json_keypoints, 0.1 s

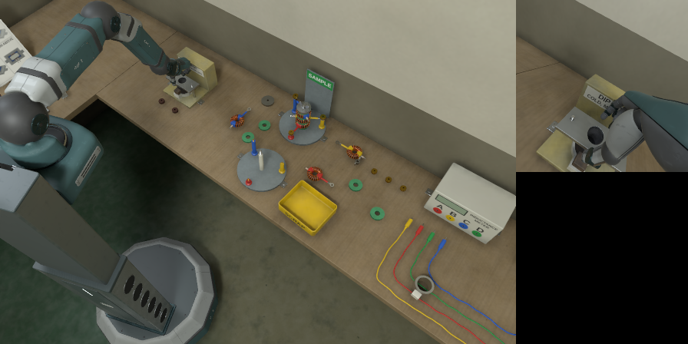R 706 -2 93, 9 24 -97, 93 -36 0, 42, tips 15 8 124, 15 86 125, 6 43 74. Base. Camera -320 -703 1279, 49 19 -85, 29 -95 -5
{"arm": {"points": [694.8, -30.3, 208.6, 677.2, 9.6, 92.6, 734.7, -12.9, 92.6], "thumb": [14.7, 7.7, 124.4], "index": [15.3, 85.8, 125.2], "middle": [5.7, 43.3, 74.2]}, "base": [0.0, 0.0, 0.000]}

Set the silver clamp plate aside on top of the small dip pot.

{"arm": {"points": [695.4, -33.6, 193.2, 678.7, 7.2, 77.4, 736.4, -15.9, 77.6], "thumb": [14.9, 7.5, 124.4], "index": [14.6, 86.5, 125.2], "middle": [5.7, 43.3, 74.3]}, "base": [0.1, 0.0, 0.000]}
